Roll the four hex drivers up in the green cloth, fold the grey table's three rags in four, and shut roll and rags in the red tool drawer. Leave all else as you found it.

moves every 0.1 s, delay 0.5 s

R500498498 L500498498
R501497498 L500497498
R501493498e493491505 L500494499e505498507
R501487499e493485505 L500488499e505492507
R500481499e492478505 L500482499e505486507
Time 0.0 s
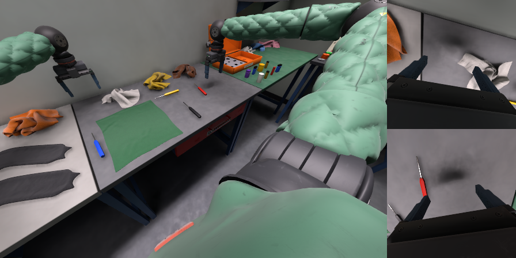C546 R531581449500600500576500565110e630507370 L365580400500600500576500565110e343540275 E460546

R501477498e492476505 L500478498e505483507
R501473498e493473504 L500473498e505480507
R501470498e493471504 L500470498e505478507
R501472498e492471504 L500472498e505479507
R500475498e492473505 L500476499e505481507
R500475498e492473505 L500476499e505480507
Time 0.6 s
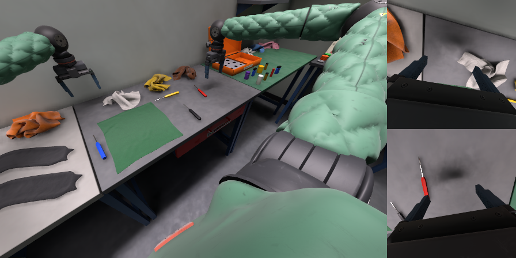C546 R531580449500600500576500565110e630506370 L365580400500600500576500565110e343539275 E460546

R500477498e492474505 L500478499e505481507
R501477498e492475505 L500478498e505482507
R501477498e493475505 L500478498e505483507
R501475498e492473505 L500475499e505481507
R501476498e492473505 L500476499e506481508
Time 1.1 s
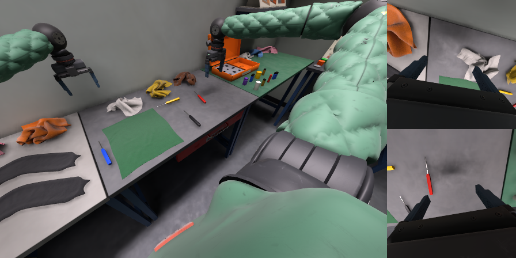C546 R531579449500600500576500565110e630506370 L365579399500600500576500565110e343539275 E460546

R501476498e492474505 L500477498e505481507
R500477498e492474505 L500478498e505482507
R500477498e492474505 L500477498e505482507
R501477498e492474505 L500477498e506482508
R501477498e492474505 L500477499e506482508
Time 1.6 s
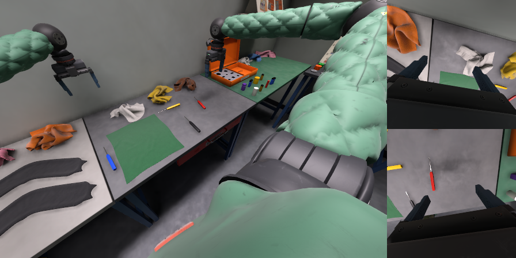C546 R531579449500600500576500565110e630506369 L365579399500600500576500565110e343539275 E460546

R501477498e492474505 L500478499e506482508
R501476498e492473505 L500477498e506481508
R501476498e492473505 L500477498e505481507
R500476498e491474506 L500477498e506482508
R500478498e491474506 L500479498e506482508
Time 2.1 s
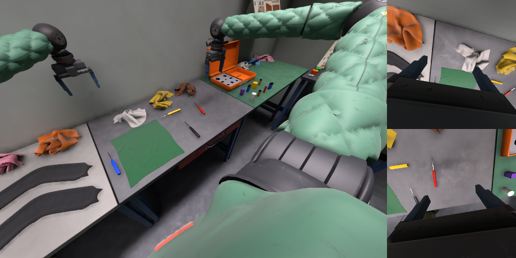C546 R531579449500600500576500565110e630506369 L365579399500600500576500565110e343539275 E460546

R501483498e491475506 L500483498e506484508
R501488498e492480506 L500488499e506489508
R501493498e492488506 L500494499
hold
L500498498
